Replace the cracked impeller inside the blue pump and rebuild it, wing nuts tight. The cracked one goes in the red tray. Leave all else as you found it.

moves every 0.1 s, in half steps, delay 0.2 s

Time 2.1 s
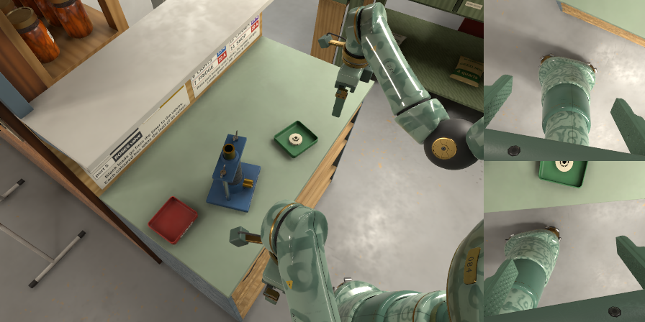C558 R559662397500600500545500589110e591624334 L514663287501600500545500589110e532623220

hold
R500498500
R503496503503498497500
R505494507505494494500
R508490512508492491500 L501498498
R510484519511488486500e505502509
R515478525518484481500e508504512
R518472528519482477500e508504512
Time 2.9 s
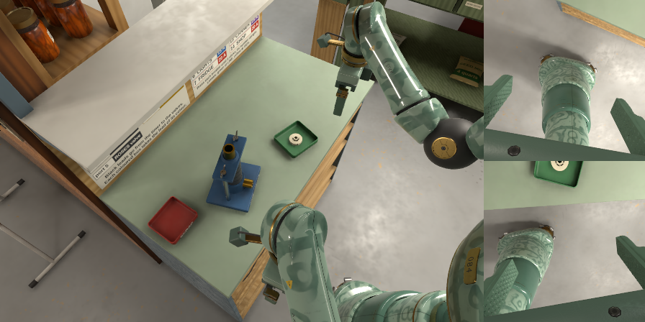C558 R560661398504600503542496591110e590624334 L514663288501600500545500589110e532623220

R520464532523478472500e507502514
R521456535525476466500e509502518
R522446539529474462500e510502519
R520436539533472457500e512502520
R518426538534472453500e514502521
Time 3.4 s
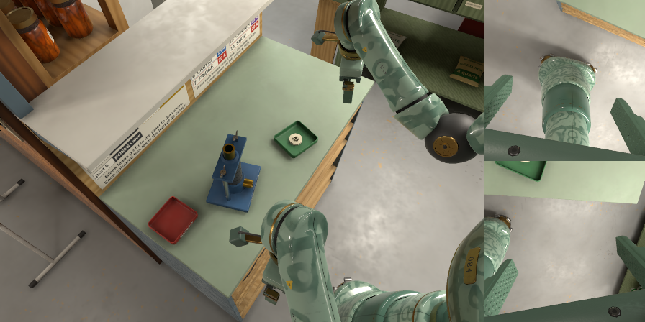C558 R565653406524594523522472593110e592625338 L514663287501600500545500589110e532623220

R516416534536472447500e514502524
R511406527540472442500e517502524
R505396519543474437500e520504526
R500388510546476431500e523504529
R501390498546478419500e533508532
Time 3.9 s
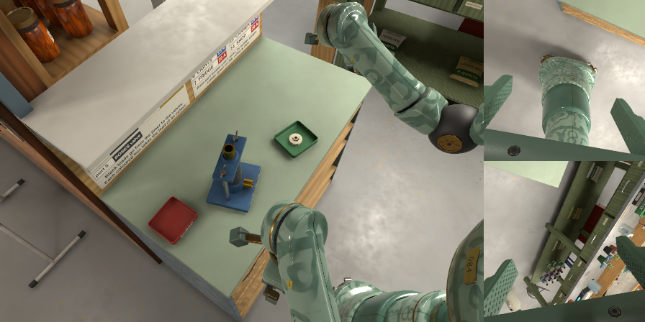C558 R569633415549565558479444580110e596625343 L514663287501600500545500589110e532623220

R509404492545478400500e558516540
R520434488540482375500e594524549
R525470482535490356500e626524554
R524500471537500341500e646514555
R510504446552510336500e653502547
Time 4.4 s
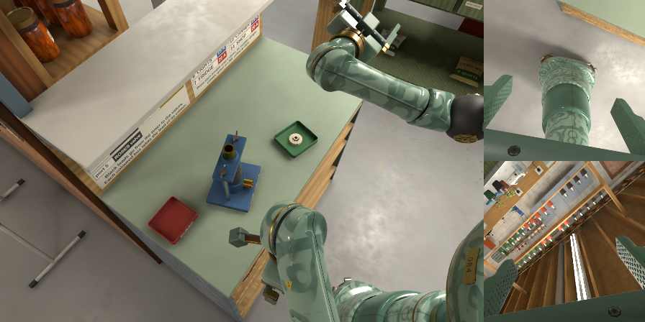C558 R570609415556490582422461549110e609629353 L514663287501600500545500589110e532623220

R482478418574516359500e621496526
R451448405588514399500e567502500
R428440411587512429500e524510481
R417460427577516437500e506516471
R411494451570522430500e504516467
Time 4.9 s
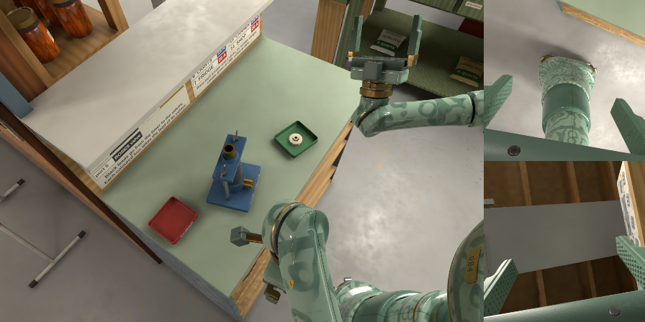C558 R569603399496413549430537561110e639630361 L514663288501600500545500589110e532623220

R408532479562532421500e504516467
R410556496562540421500e499512476
R410552481576542435500e487504494
R411526435596530462500e469490522
R420502386616510491500e453476545
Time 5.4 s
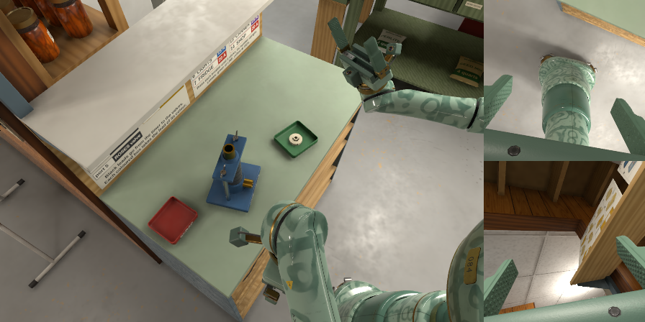C558 R546604388443418500468523592110e639634353 L514663287501600500545500589110e532623220

R440498353628490511500e446464559
R467516351630476524500e444456565
R490540373627468531500e447450565
R508562405621462532500e451444563
R519578438617456534500e455440559
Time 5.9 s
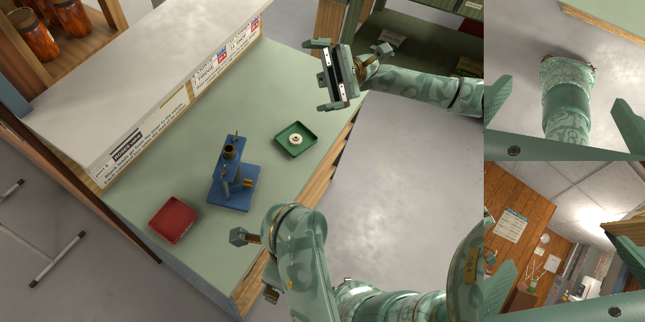C558 R528609359438453437478433571110e628628363 L514663287501600500545500589110e532623220

R525590466615452537500e456434557
R522594489611448541500e458432551
R513590503600448545500e463436542
R507582511586448547500e468444533
R505574519577448545500e474448528
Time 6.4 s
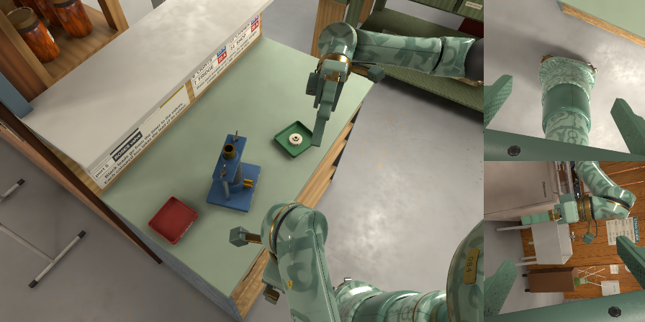C558 R532627344471519406495402481110e617613378 L514663287501600499545500589110e532623220

R506568531570446541500e480450525
R509562543563444536500e484452523
R512554551557442531500e486456520
R513546560553444527500e492458519
R513538563549444522500e492460516
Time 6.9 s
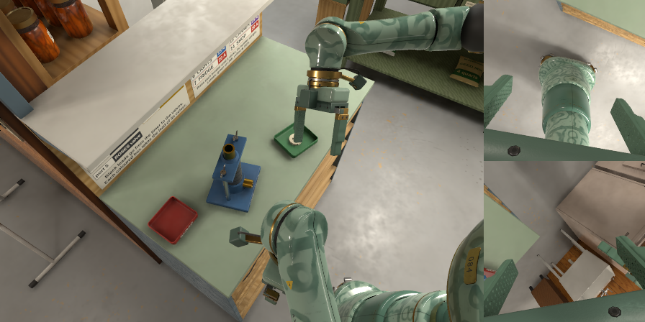C558 R534649350492577436556451433110e610600385 L514663287501600500545500589110e532623220

R515532564543448517500e496464515
R516526562538450513500e497466513
R516520560536454509500e498470512
R513514557533458507500e500472510
R512510551527464504500e498476509
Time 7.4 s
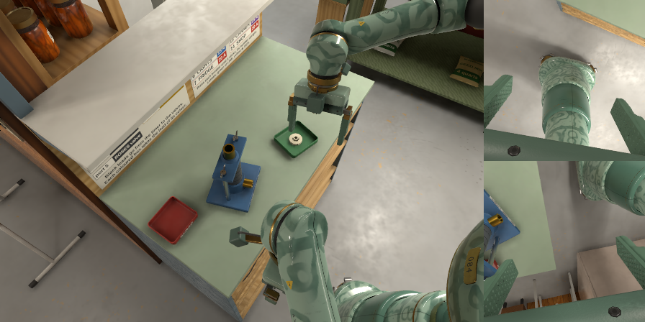C558 R537659367498596471590489458110e609590389 L514663287501600500545500589110e532623220

R512508546522468502500e499478507
R511506537517472501500e501482506
R509502530516478500500
R507502523513484500500
R506502515507490501500
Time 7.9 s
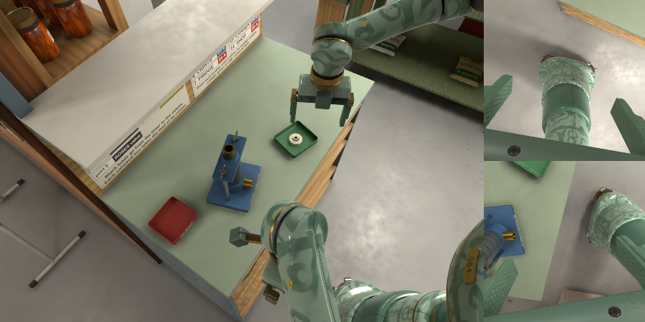C558 R540662379500600493599499488110e609584391 L514663287501600500545500589110e532623220

R504500508504494501500
hold
hold
hold
hold
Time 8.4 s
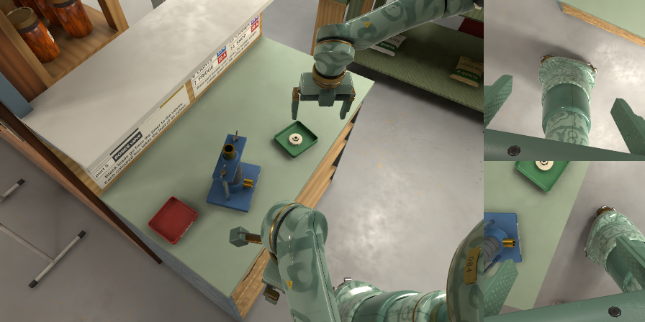C558 R541663383500600500600500497110e609583392 L514663287501600500545500589110e532623220

hold
hold
R501498498
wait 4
R500498500
Re499500502 Le494504501
L500498500
Re502506504 Le492510501
Re502508504 Le489510501
Re502512504 Le486512499
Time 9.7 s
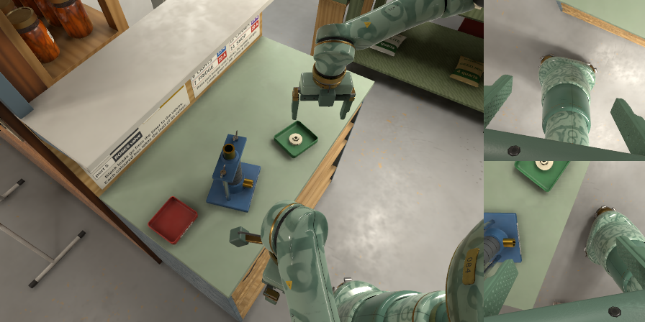C558 R541662383500600500600500497110e609583392 L514663287501600500545500589110e532624220

R500496500e502512504 Le484510500
Re503514505 Le483512499
Re503514505 Le480512499
Re503516505 Le477512499
Re503518505 Le474510500
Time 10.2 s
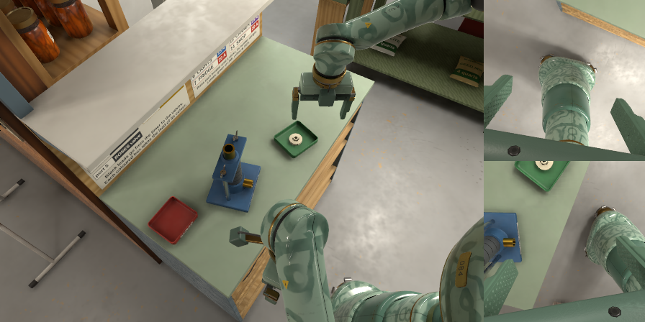C558 R541662383500600500600500497110e610586393 L514663287501600500545500589110e528627220

Re503520505 L501498498e473510498
Re503520505 Le472508500
Re503520505 Le470508499
Re503520505 Le469506500
Re502522504 Le469506500
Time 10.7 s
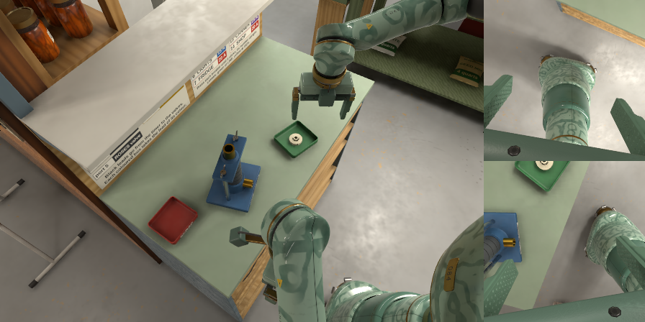C558 R541662383500600500600500497110e611591395 L514663287501600500545500589110e522629219

Re502524504 Le470504502
Re502522504 Le473504501
Re502522504 Le475504503
Re502522504 L503500500e475504503
Re500524503 Le475502503
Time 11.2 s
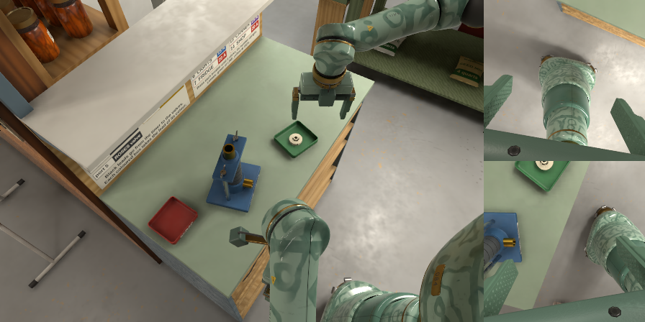C558 R541662383500600500600500497110e612596396 L514663287501600499545500589110e514631220

Re500522503 Le476502501
Re500522503 Le477502502
Re500524503 L501498498500502500500e479502504
Re500524503 Le480502502
Re497522503 Le482502503
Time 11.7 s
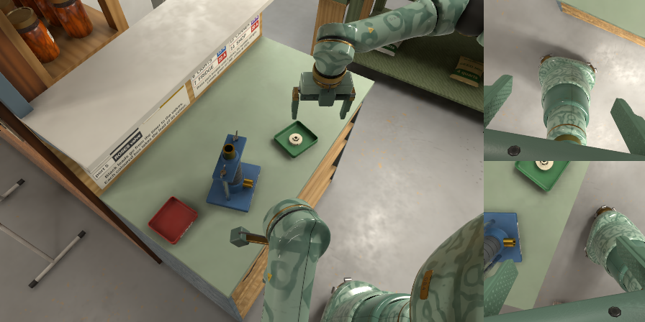C558 R541662383500600500600500497110e613602397 L514663288501600500545500589110e508632220

Re497522503 L500500500e483504505
Re497522503 Le483504505
Re497524503 Le483502505
Re497524503 L501500498e485502503
Re496524502 Le486502504
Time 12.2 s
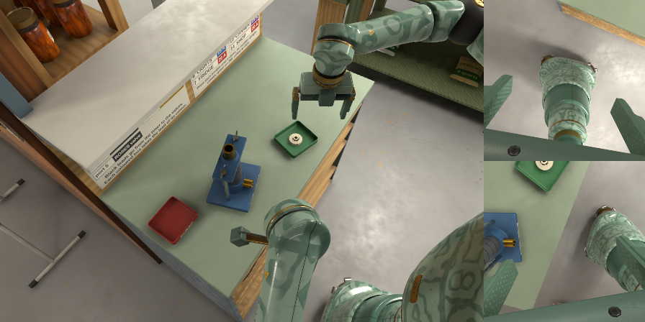C558 R541662383500600500600500497110e613608398 L514663288501600500546500589110e503633221

Re496522502 Le486504504
Re496524502 Le488504505
Re496520502 Le489504504
R500500500e496516502 L500500500e492502504
Re497514500 Le493502502
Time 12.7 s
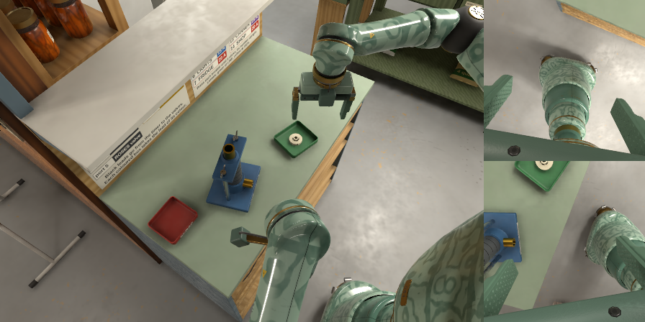C558 R541662383500600500600500497110e612614399 L514663287501600500546500589110e500633222

Re497512500 Le496502502
Re497512500 L501502498e496504502
R500502500 Le496502499
hold
Re497504500 Le499502502
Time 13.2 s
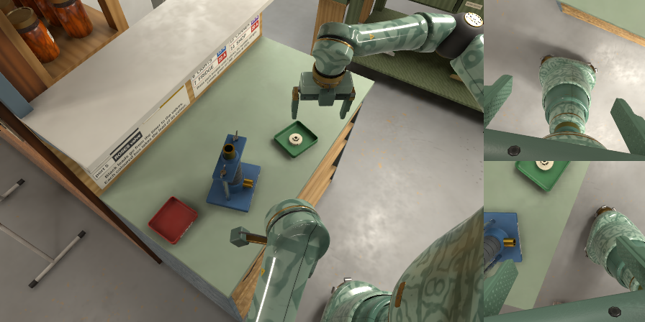C558 R541662383500600500600500497110e612618399 L514663288501600500546500589110e498634222

hold
hold
hold
hold
hold
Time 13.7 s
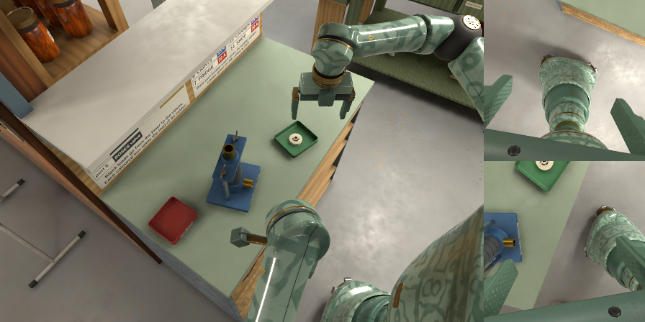C558 R541662383500600500600500497110e611619399 L514663287501600500546500589110e498634223

B503500498
B507501495
B510501492
B513501490
B516502489
B519502487
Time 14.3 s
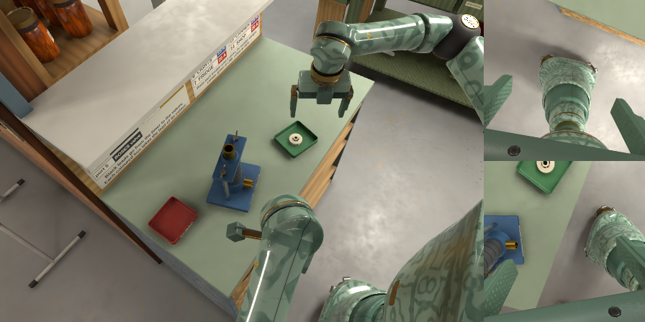C558 R541662385500600500600500496110e611619400 L512663290501600500547500588110e495634225

B521502484
B524502482
B525503481
B526503481
B527502480
